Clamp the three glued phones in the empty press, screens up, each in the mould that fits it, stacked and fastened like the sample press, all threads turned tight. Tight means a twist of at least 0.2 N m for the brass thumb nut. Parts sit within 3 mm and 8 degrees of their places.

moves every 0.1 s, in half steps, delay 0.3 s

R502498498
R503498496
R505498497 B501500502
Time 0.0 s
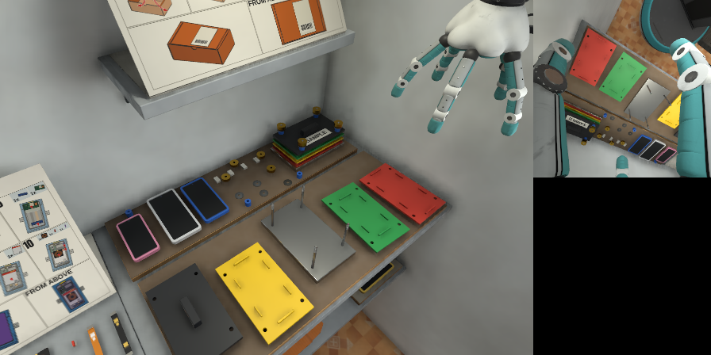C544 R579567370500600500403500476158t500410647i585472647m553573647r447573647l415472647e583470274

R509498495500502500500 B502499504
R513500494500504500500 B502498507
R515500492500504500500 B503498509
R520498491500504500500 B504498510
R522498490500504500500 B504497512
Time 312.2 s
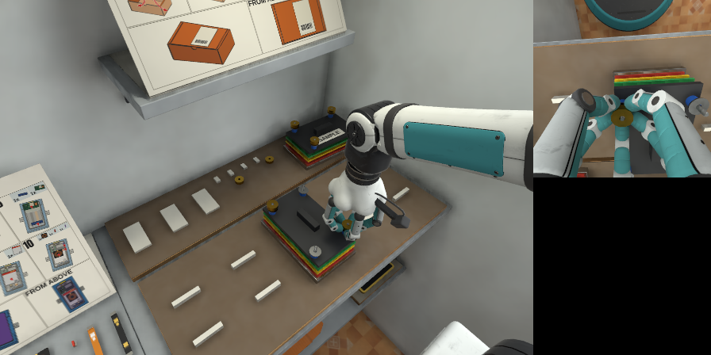C544 R543633355500600500411500545018t500482646i517495646m509515646r490513646l484494646e585533271

R499498497502604501500
R499498497502604501500
R499498497500604500500
R499498497499604502500
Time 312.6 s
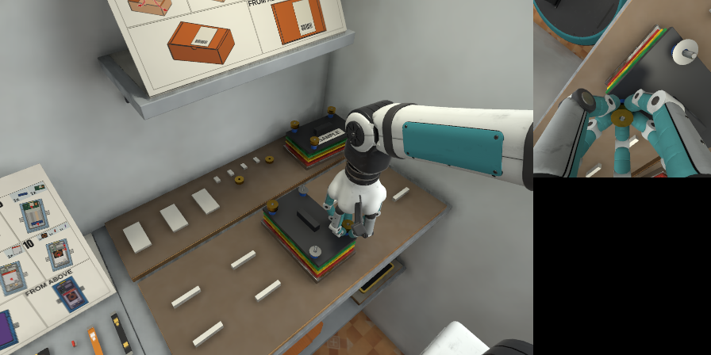C544 R543633355501600500468500595018t500482646i517495646m509515646r491514646l484494646e585533271

R498498499502604501500
R498498499502604501500t500517490i476507485m489477484r513480484l522509485
R498498499500602500500
R498498499500602500500
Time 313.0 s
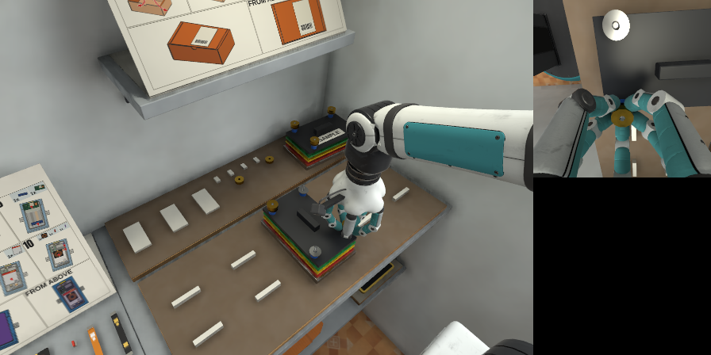C544 R544633355500600500544500590018t500482646i517495646m509515646r491514646l484495646e585533271

R498500499500604500500
R500500500502604501500
R500498500502604501500
R500498500500604500500t500513493i481506489m491482489r509484489l516507490
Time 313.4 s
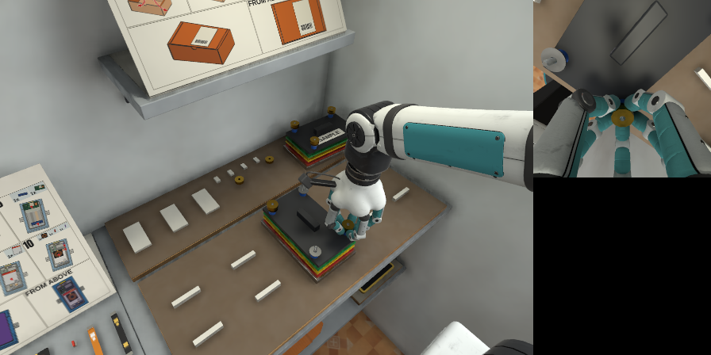C544 R543633355501600500594499533018t500482646i517495646m509515646r491514646l484495646e585533271

R499500502500604500500t500505498i493502497m497494497r503494497l506503497
R500500500500600500500t500499500i500501500m500501500r500501500l499500500
R500500500500564500500i501500500
R502500501500524500500m500500499r500500499
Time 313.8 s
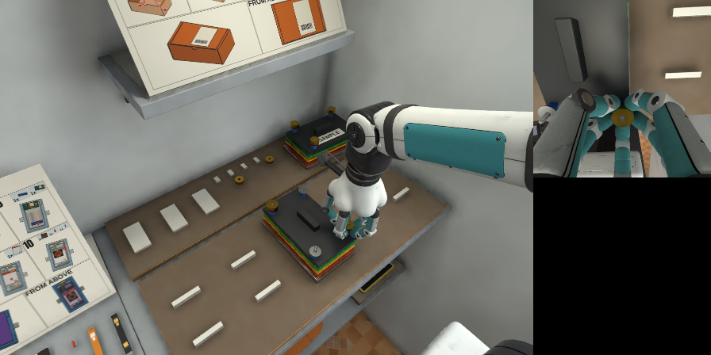C544 R543633355500600500586500448019t500482646i518495647m510515647r491514646l484495646e585533271

Rt500499499i500500499m500500499r499500499l499499499
Rt500497499i502499499m501502499r498501499l497499499
Rt500496500i503499500m502502500r497502500l497498500
R500500500500496500500t500497500i503499500m502502500
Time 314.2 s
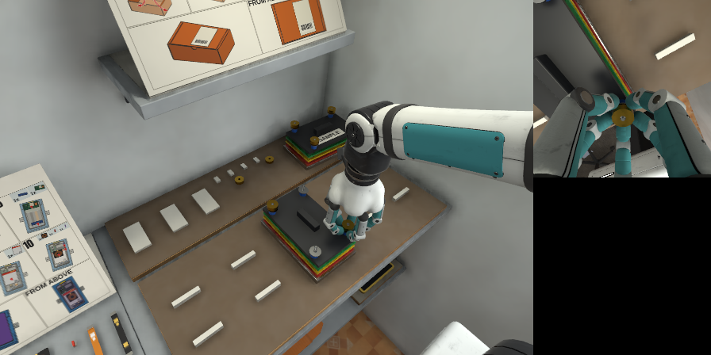C544 R543633355500600500567500426023t500480647i519494647m511517647r490516646l482495646e585533271

R500498500500462500500t500499500
R503498499499420502500l498500501
R503498499499400502500r499501500
R502500501500396500500
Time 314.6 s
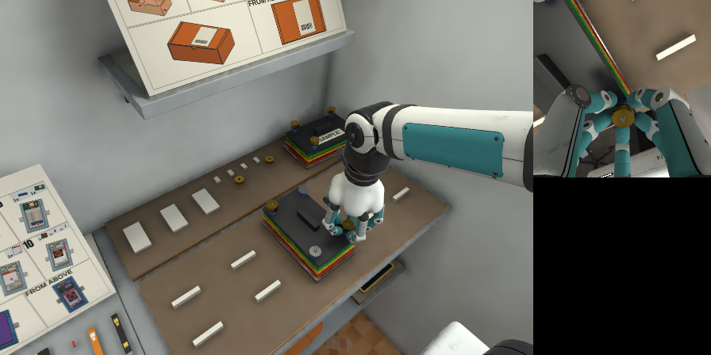C544 R543634355501600500575500434029t500476646i522493646m513519646r487518646l480493646e585533271

R502500501500396500500m501500500
R502498501500396500500
R502498501500396500500
R500498500500396500500
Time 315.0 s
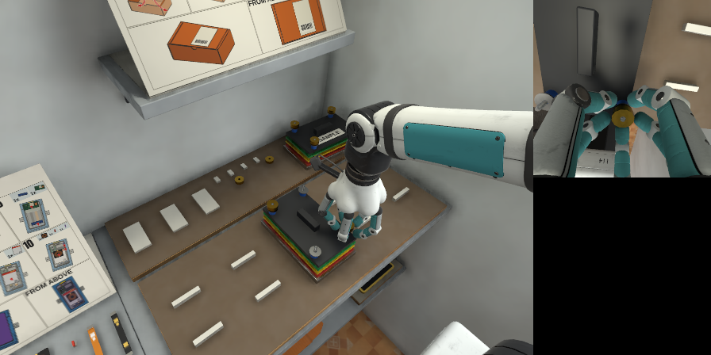C544 R543634355500600500600500495030t500477646i522493646m513519646r487519646l478493646e585533271

R501500498500398500500
R503500499500398500500
R502498501500396500500
R502498501500396500500
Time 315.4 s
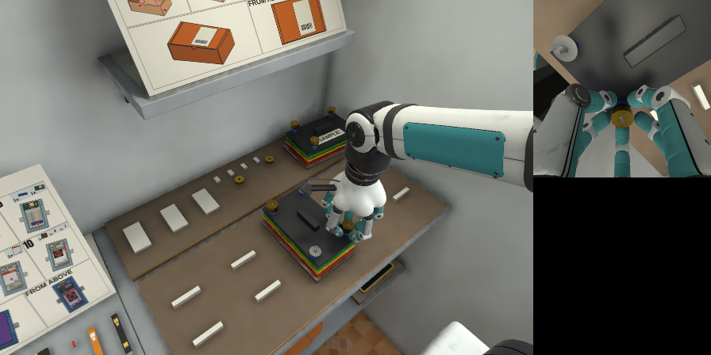C544 R543633355500600500568500574031t500477646i522493646m514519646r487519646l478493646e585533270

R502498501498396499500
R503500499498396499500
R502500501500396500500
R502498501500398500500
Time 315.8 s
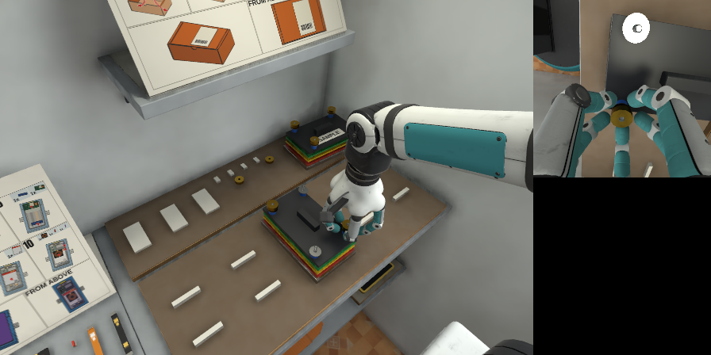C544 R543633355500600500506500600031t500477646i522493646m514519646r487519646l478493646e585533270

R502498501500398500500
R500500500500396500500
R501500498500396500500
R503500499500396500500
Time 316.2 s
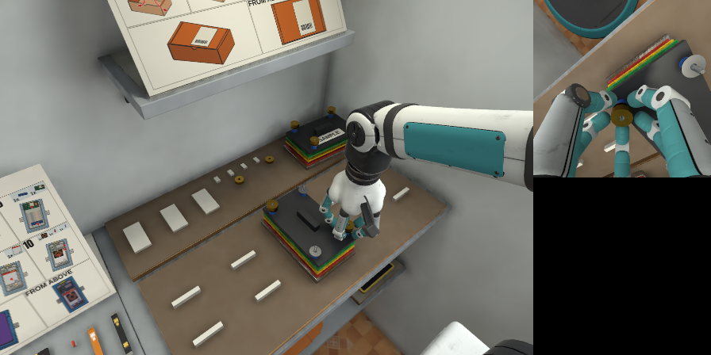C544 R543633355500600500434500575031t500477646i522493646m514519646r487519646l478493646e585533271

R502498501500396500500
R502498501500396500500
R501500498500396500500
R501500498500398500500
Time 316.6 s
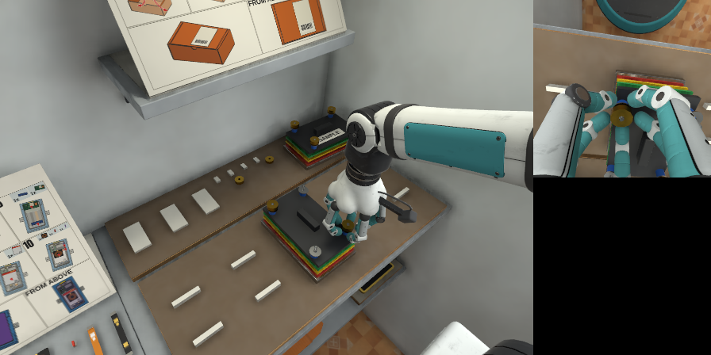C544 R543633355500600500400500507031t500477646i522493646m514519646r487519646l478493646e585533270

R502498501500398500500
R502498501500396500500
R502500501500396500500t500499500r499501500
R502500501500396500500t500503500i496501500m498498500r501498500l503501500
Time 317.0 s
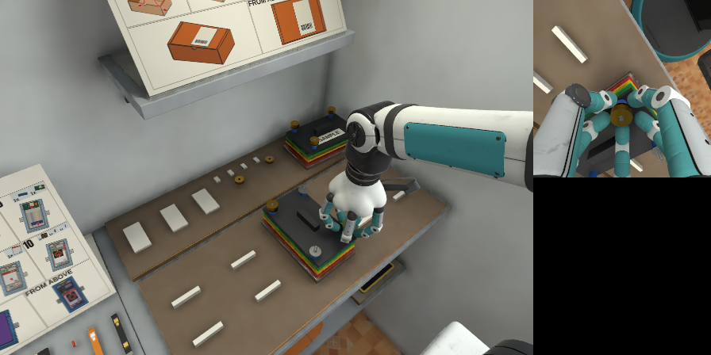C544 R543633355500600500431500428031t500477646i522493646m514519646r487519646l478493646e585533271

R502498501500396500500t500504501i495501500m497497500r502497501l504501500
R501498498500420500500m497497500l505501500
R501500498500462500500t500504500i495501500m497496500r502497500l505501500
Rt500505500i499500500m497496500r503496500l505502500
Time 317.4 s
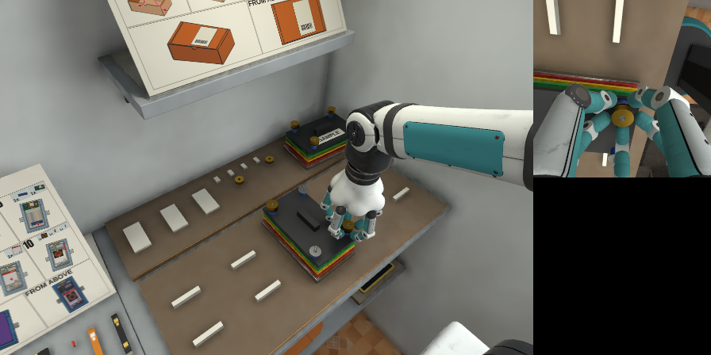C544 R543633355500600500492500400029t500478646i521494647m513518646r487518646l479493647e585533271

R502500501t500501500m501500500r503496500l500501500
R502500501500500500500m501500499r503496500
Rt500506497i492502497m496493496r503495497l508503496
Rt500513493i483505491m489485491r509488491l518506490
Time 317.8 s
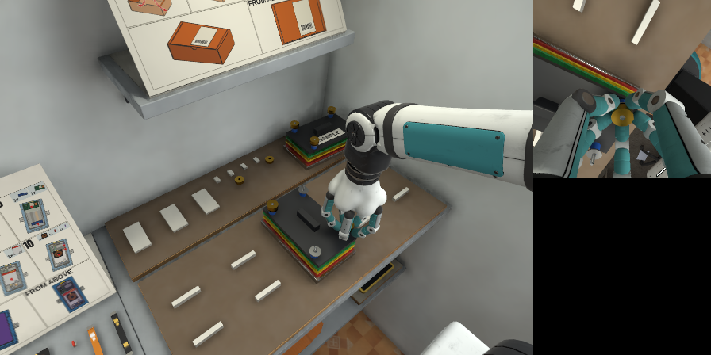C544 R543633355500600500519500402022t500481648i519494647m511516648r489515647l482494648e585533271

R502500501500524500500t500518490i476507485m485480486r513482485l524508485
R502500501500566500500t500514493i481505489m488484490r511485489l520506489
R503500499502594501500t500514493i481505489m488483489l520506489
R503498499502602501500t500515492i479506488m487482488r511484488l520507488
R503500499500604500500t500518490i476507485m485479485r513481485l524509484
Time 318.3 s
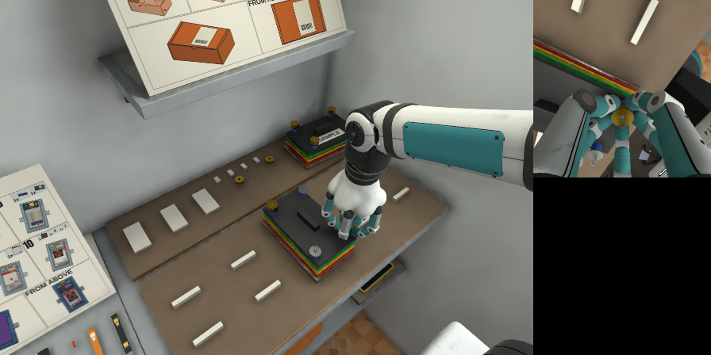C544 R543633355500600500505500400019t500483646i517495647m511515646r491514646l484494647e585533271

R503500499500604500500t500519489i475508484m484479484r514480484l525510483
R503500499500604500500
R501500498499604502500i475507484
R501500498499604502500
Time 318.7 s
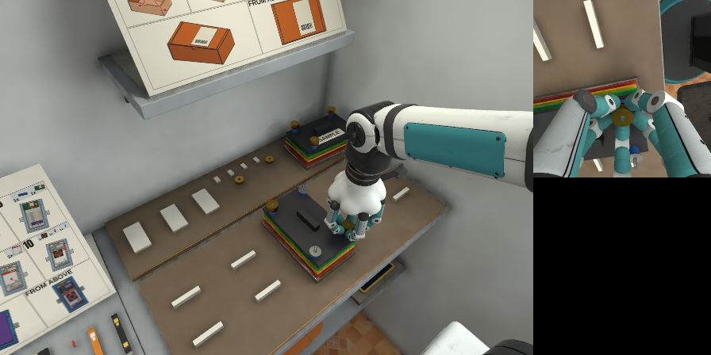C544 R543633355500600500442500418019t500483647i517495647m511515647r490513646l484494647e585533270

R501500498500604500500
R501500498500602500500
R501500498500602500500
R501500498500604500500
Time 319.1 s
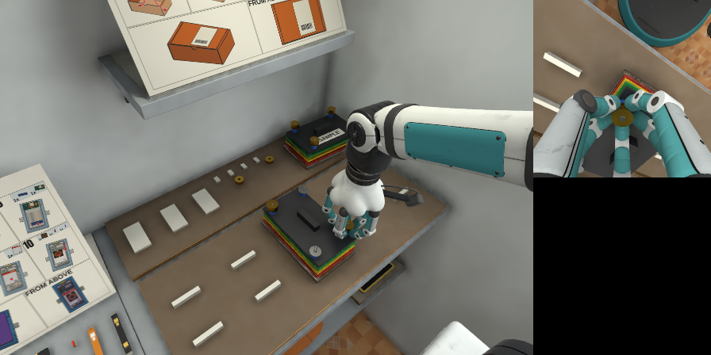C544 R543633355500600500401500483018t500483647i517495646m511515647r490513646l484494647e585533270

R500500500499604502500
R500500500499604502500
R500500500500604500500
R500500500500604500500
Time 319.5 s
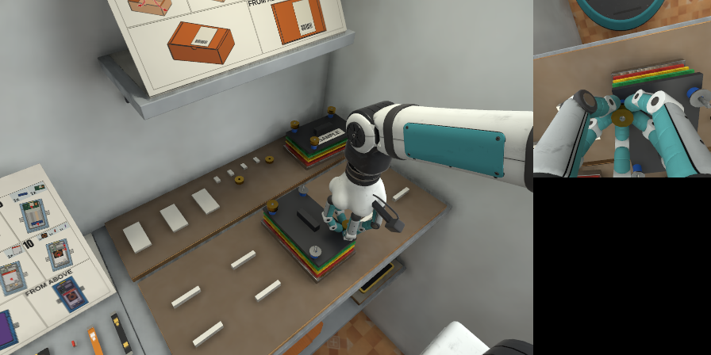C544 R543633355500600500418500557018t500483647i517495646m511515646r490513646l484494647e585533271

R500500500500604500500i475505484m483480484r515480483l525511482
R500500500500604500500
R500500500502604501500
R500500500502604501500
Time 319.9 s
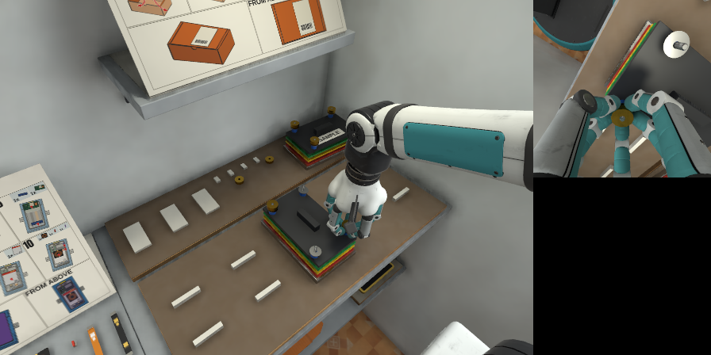C544 R543634355500600500481500598018t500483647i517495646m511515647r490513646l484494647e585533271

R500500500500604500500
R500500500500604500500
R500500500502604501500
R500500500502604501500i475507484m485478483r513478483l525509483
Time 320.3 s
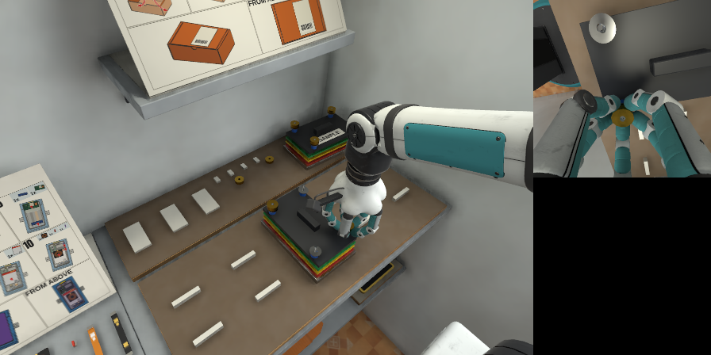C544 R543634355500600500564500577018t500483647i517495646m510515647r491514646l484495647e585533271

R499500502500604500500
R501500503500604500500
R502500501500604500500t500512493i483505490m490485490r508485490l517505490
R502500501500604500500t500503499i496501498m497496498r502496498l504501498
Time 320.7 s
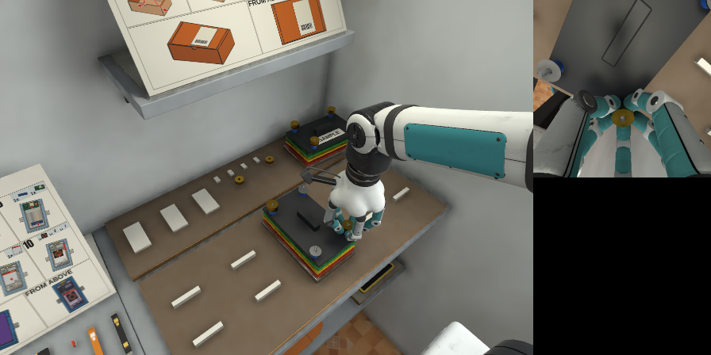C544 R543634355500600500598500520018t500483647i517494647m510515647r492514646l484495646e585533270

R502500501500594500500t500499500i501500500m500501500r500501500l499500500
R502500501500556500500
Rm500501500r499500500
R502500501500502500500t500500499i500500499r499500499l500499499
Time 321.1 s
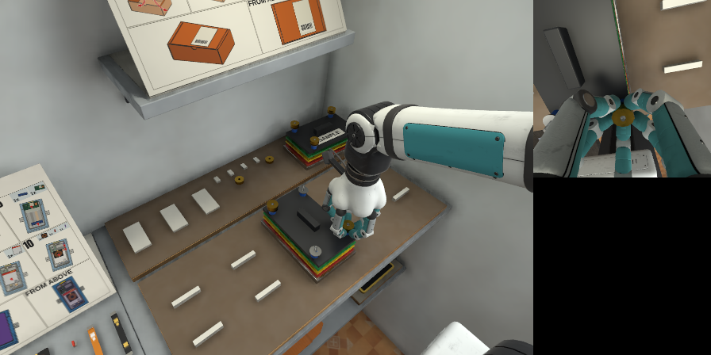C544 R543634355500600500578500438020t500482647i518494647m510516647r491515646l483495647e585533271

Rt500497499i503499499m502503499r497502499l497498499
Rt500495499i505499499m504504499r495503499l494497499
Rm504503500r495503500l495498500
Rt500498500i502500500m502501500
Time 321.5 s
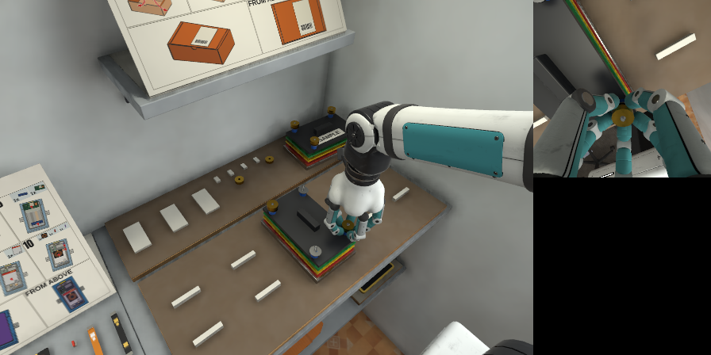C544 R543634355500600500567500426023t500480647i519493647m511517647r491517647l482495647e585533271

Rr499500501l499500501
R502500501500498500500m500499500
R502500501500466500500
R503498499500424500500
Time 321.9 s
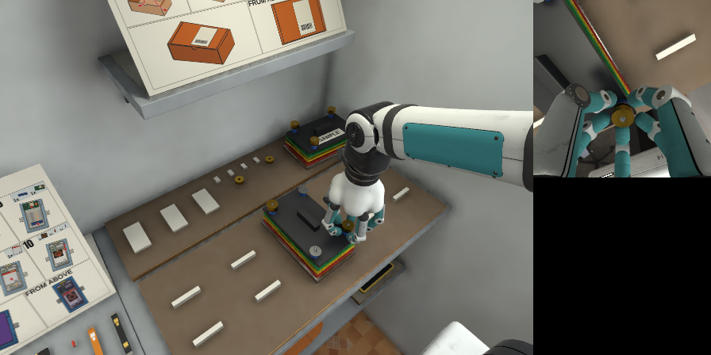C544 R543634355500600500568500426032t500476646i523492646m514520647r486520646l477493646e585533271

R503498499500402500500
R500498500500398500500
R500500500500396500500
R502500501500396500500
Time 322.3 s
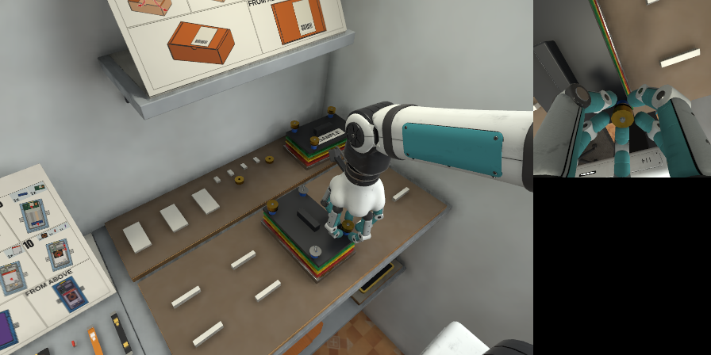C544 R543634355500600500590500456032t500476646i523492646m514520646r486519647l477493647e585533271

R503500499499396502500
R503498499499396502500
R502498501500396500500
R502500501500398500500
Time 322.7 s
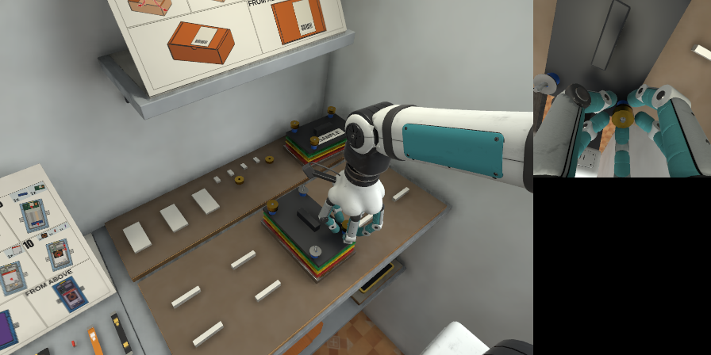C544 R543634355500600500598500522032t500476646i523492646m514519646r486519647l477493647e585533271

R500500500500398500500
R503498499500396500500
R503498499500396500500
R502500501500396500500
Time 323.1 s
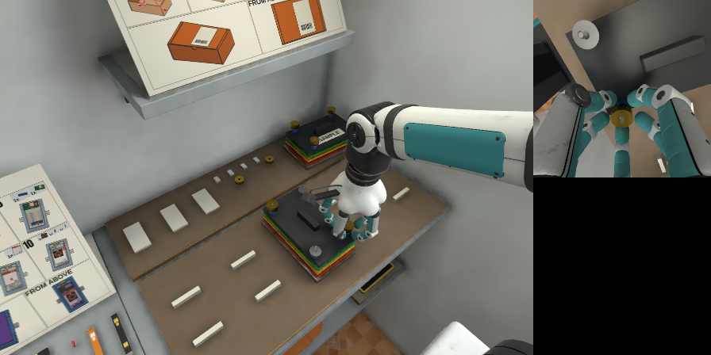C544 R543634355500600500554500584032t500476646i523492646m514519646r486519647l477493647e585533271

R500500500500396500500
R500500500501396498500
R502498501501396498500
R502498501500398500500
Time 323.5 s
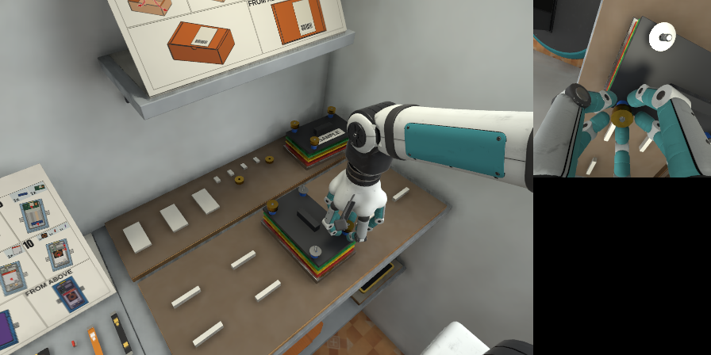C544 R543634355500600500479500598032t500476646i523492646m514519646r486519647l477493647e585533270

R503500499498398499500
R503500499498396499500
R502498501500396500500
R502498501500396500500
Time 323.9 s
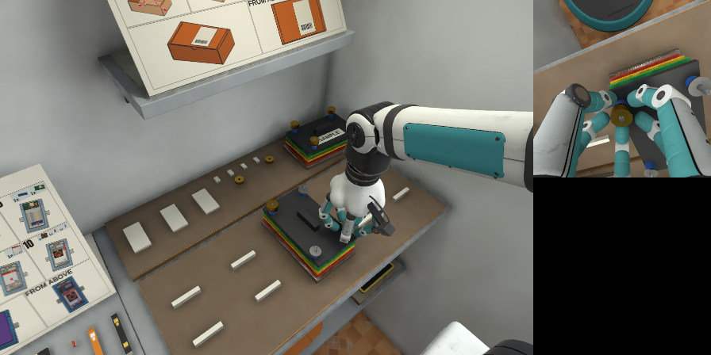C544 R543634355500600500416500555032t500476646i523492646m514519646r486519647l477493647e585533271

R501500498500396500500
R500500500500396500500
R502498501500398500500i501500500l501500500
R502498501500398500500t500503500i497501500m498497500r502497500l504501500
